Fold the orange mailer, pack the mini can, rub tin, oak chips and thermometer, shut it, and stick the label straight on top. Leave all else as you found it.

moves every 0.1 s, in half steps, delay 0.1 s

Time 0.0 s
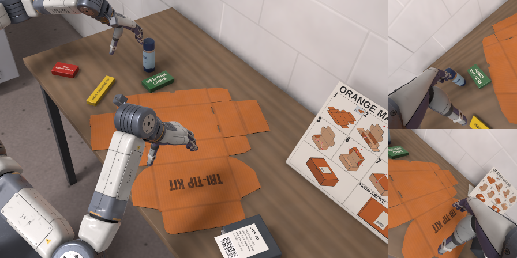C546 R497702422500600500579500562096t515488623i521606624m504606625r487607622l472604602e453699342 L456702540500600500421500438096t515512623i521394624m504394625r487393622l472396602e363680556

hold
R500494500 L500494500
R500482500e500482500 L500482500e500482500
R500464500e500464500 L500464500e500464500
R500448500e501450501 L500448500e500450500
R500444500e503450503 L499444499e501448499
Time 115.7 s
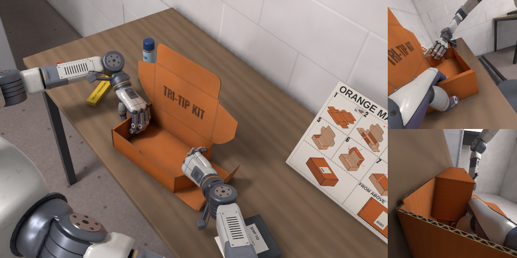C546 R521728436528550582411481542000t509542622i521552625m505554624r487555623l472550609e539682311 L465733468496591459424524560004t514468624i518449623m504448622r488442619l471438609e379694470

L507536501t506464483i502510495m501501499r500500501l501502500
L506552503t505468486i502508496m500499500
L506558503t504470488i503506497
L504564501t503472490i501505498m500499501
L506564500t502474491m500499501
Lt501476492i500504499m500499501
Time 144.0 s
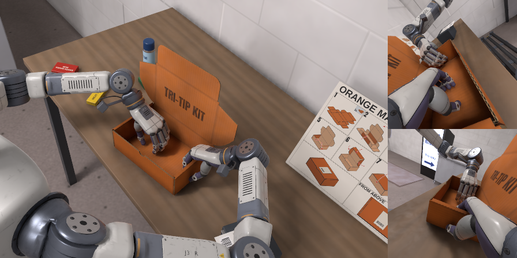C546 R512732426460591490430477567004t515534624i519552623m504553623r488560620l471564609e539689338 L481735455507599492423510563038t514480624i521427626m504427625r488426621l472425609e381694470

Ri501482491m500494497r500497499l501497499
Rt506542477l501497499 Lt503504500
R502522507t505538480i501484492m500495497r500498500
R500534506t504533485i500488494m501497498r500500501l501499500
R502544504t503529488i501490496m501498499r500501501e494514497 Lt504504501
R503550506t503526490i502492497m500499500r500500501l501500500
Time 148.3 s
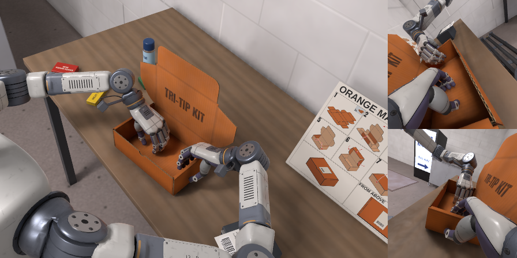C546 R511727426456590495437473573034t515522624i521571625m504571625r487572622l472574609e540688333 L481735456506599491424510564037t513479625i521427626m504427625r488426621l472425609e381694470

R495416490517500470500e514450467 L499402504t501500500
R496418480517500467500e510454460 L500390503500504500500t501499499
R503430467513504468500e506454449 L500390506t501498499
R513446444505510474500e501452428 L502416504
R522462423498516482500 L501460501
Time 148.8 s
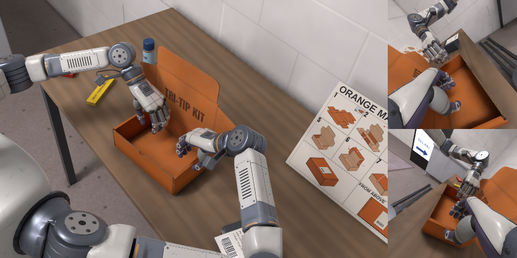C546 R512709422480598507432480571037t515521624i521573625m504573625r487574622l472576609e542677324 L481711457506599491426511567038t514480624i521427626m504427625r488426621l472425609e383684473

R524472408494520486500
R527476405492522488500
R527476403492522488500
R528476401492522488500
R528474401492522488500 L500500500
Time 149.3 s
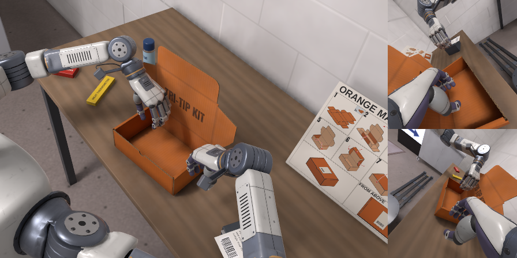C546 R518702399493600505444492582037t515521624i521573625m504573625r487574622l472576609e538665300 L481708457506599490426511567038t514480624i521427626m504427625r488426621l472425609e384681474

R527476403491522489500
R520482428494516492500
R510492466496508496500
hold
hold
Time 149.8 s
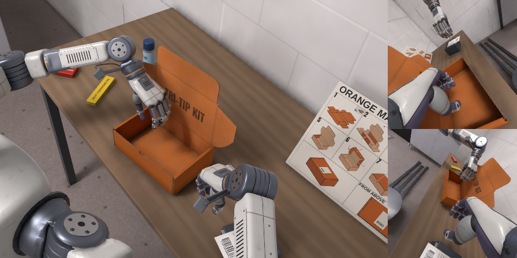C546 R523697382500600501455499589037t515521624i521573625m504573625r487574622l472576609e528654281 L481708457506599490426511567038t514480624i521427626m504427625r488426621l472425609e384681474

hold
hold
hold
R500500500 L499500499
R500500500 L497498497
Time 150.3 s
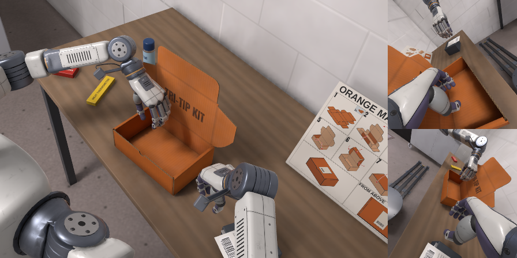C546 R523697382500600501455500589037t515521624i521573625m504573625r487574622l472576609e528654281 L481708457506599490426511567038t514480624i521427626m504427625r488426621l472425609e384681474

R500500497 L494496497
hold
hold
hold
hold
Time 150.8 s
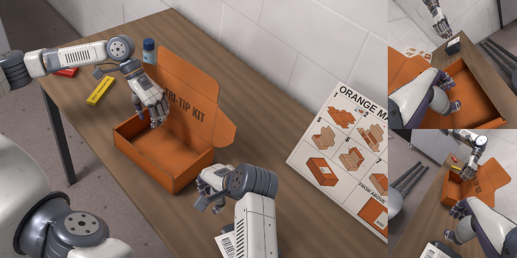C546 R523697382500600501455500589037t515521624i521573625m504573625r487574622l472576609e528654281 L480707456506599490426511567038t514480624i521427626m504427625r488426621l472425609e383681474

R500496500 L501496499
R500486500e500488500 L501486499e500484500
R500470500e500472500 L500472500e500468500
R500458500e500456500 L500458500e499454501
R500446500e501456501 L500448500e500452500
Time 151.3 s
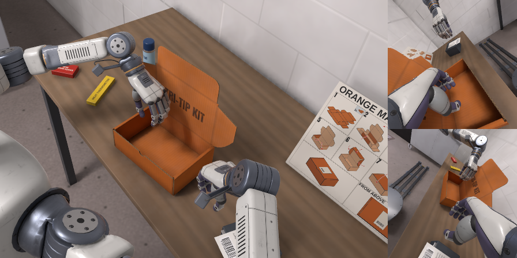C546 R523693382500600501455500589037t515521624i521573625m504573625r487574622l472576609e528652281 L481704456506599490426511567038t514480624i521427626m504427625r488426621l472425609e383678474

R500446500e501454501 L500444500e501450501
R500448500e500456500 L500448500e500454500
R500456500e500456500 L500456500e500456500
R499456501e500456500 L500456500e500456500
R499460501e500456500 L500460500e500458500
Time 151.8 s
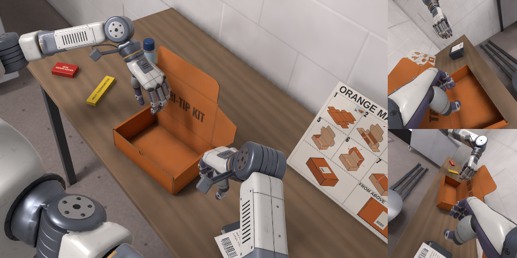C546 R523681382500600501455500589037t515521624i521573625m504573625r487574622l472576609e528641281 L481691456506599490426511567038t514480624i521427626m504427625r488426621l472425609e383666474

R500460500e500460500 L500458500e500460500
R500460500e500460500 L500462500e499460499
R500456500e500456500 L500456500e499456499
R500454500e500450500 L500454500e499452499
R500452500e500448500 L500452500e500450500
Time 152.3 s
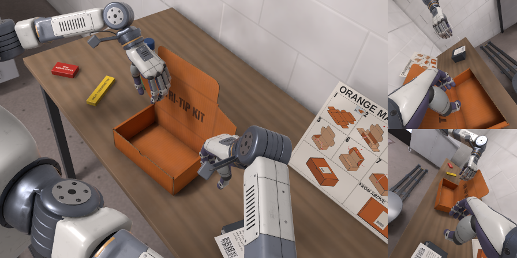C546 R523670382500600501455500589037t515521624i521573625m504573625r487574622l472576609e528631281 L481681456506599490426511567038t514480624i521427626m504427625r488426621l472425609e383656474

R500460500e499450499 L500460500e497454500
R500470500e499458499 L500470500e497464500
hold
L500496500
hold
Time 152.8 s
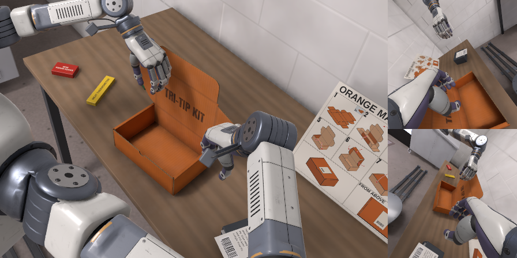C546 R523663382500600501455500589037t515521624i521573625m504573625r487574622l472576609e528620281 L480673456506599490426511567038t514480624i521427626m504427625r488426621l472425609e383646474

hold
hold
hold
B500503498
B503511489
B508523477
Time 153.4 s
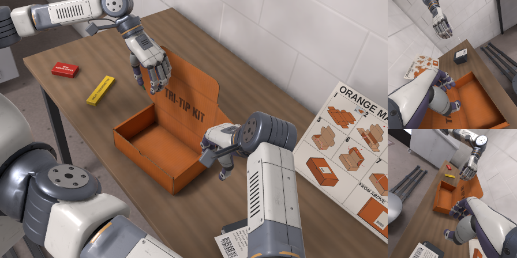C546 R523663382500600501455499589037t515521624i521573625m504573625r487574622l472576609e527620281 L481673456506599490427511567038t514480624i521427626m504427625r488426621l472425609e383647474

B512536463
B514547453
B515556444
B515561440
B512564438
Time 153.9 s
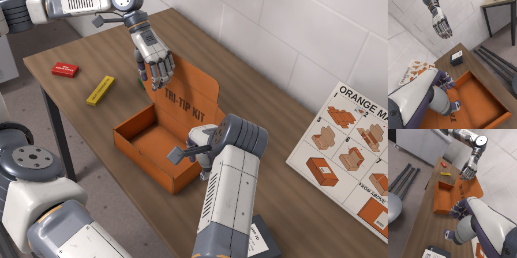C546 R512663381500600501470500595037t515521624i521573625m504573625r487574622l472576609e504620281 L482673461504599490438511578038t515480624i521427626m504427625r488426621l472425609e388646492

B508562439
B506558443
B503550451
B500540461
B499527473
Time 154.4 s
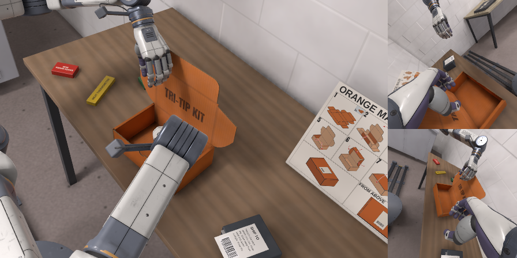C546 R494663380501600500489500599037t515521624i521573625m504573625r487574622l472576609e465620283 L480673464502599489455511589038t514480624i521427626m504427625r488426621l472425609e395646514

B500514486
hold
hold
hold
hold
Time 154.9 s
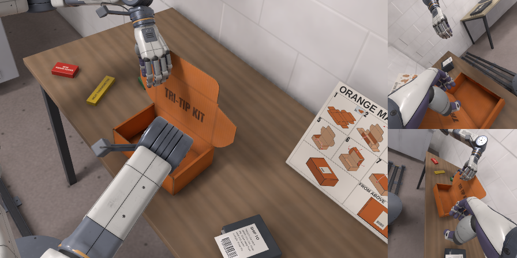C546 R491663379500600500493500600037t515521624i521573625m504573625r487574622l472576609e455620284 L480673464502599489458511590038t515480624i521427626m504427625r488426621l472425609e397647519

hold
hold
hold
hold
hold
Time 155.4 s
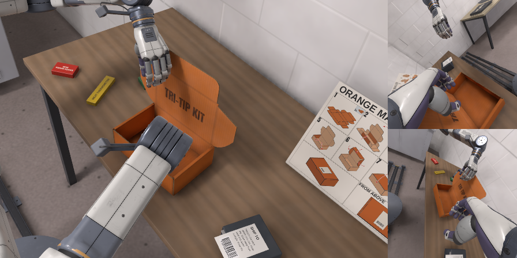C546 R490663379500600500493500600037t515521624i521573625m504573625r487574622l472576609e455620285 L480673464502599489458511590038t514480624i521427626m504427625r488426621l472425609e397647519

hold
L463500523510492493500t500503500i500497500m500498500r500498500l500497501
L428500545518484487500t500515500i500486500m500486500r500486500l500486500
L403500561525478482500t501518500i500482500m500482500r500483501l501485500
L401498561525478482500r500485500
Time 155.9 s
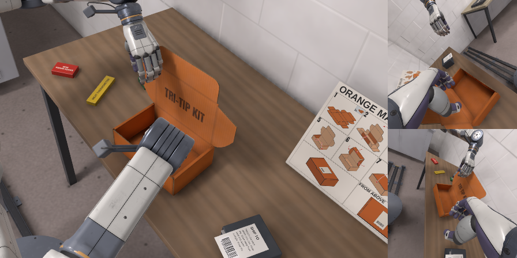C546 R491663379500600501493499600037t515521624i521573625m504573625r487574622l472576609e455620285 L472673470508600497453506588053t514487624i521419626m504419625r488419622l472416610e389646524

L402500559525478482500
L408502556525478482500t500503500l500497499
L416506556525480482500e382478525
L425510558523480483500
L442518563523478483500
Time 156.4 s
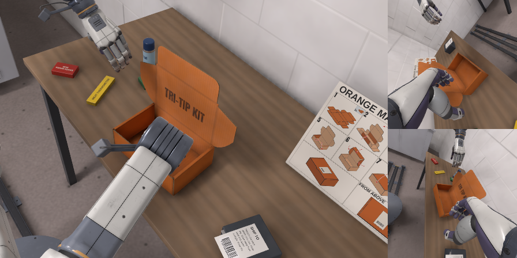C546 R490663379500600501493499600037t515521624i521573625m504573625r487574622l472576609e455620285 L450674485522595521438498578075t515499624i521409626m504408625r488408622l473407608e359643534

L463528567526478483500
L490540567526478483500
L513550569526478483500
L530558571523480483500
L540564575525480482500
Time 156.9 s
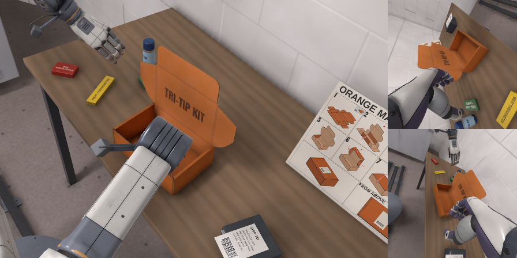C546 R490663379500600500493500600037t515521624i521573625m504573625r487574622l472576609e455620285 L446682502529585545423493564075t515499624i521409626m504408625r488408622l473407608e342643534

L544568576525478482500
L547568576526478481500
L548566574526478481500
L548568574526478481500
L548568574526478481500
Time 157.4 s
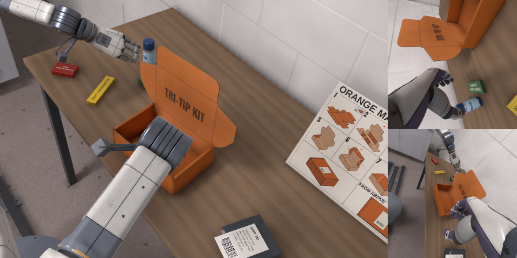C546 R490663379501600500493500600037t515521624i521573625m504573625r487574622l472576609e455620285 L456697522531569566412494547075t515499624i521409626m504408625r488408622l473407608e344654532

L550568576526478481500e536562473
L550568576526478481500
L545566572525480482500
L530544547516486488500
L514518521
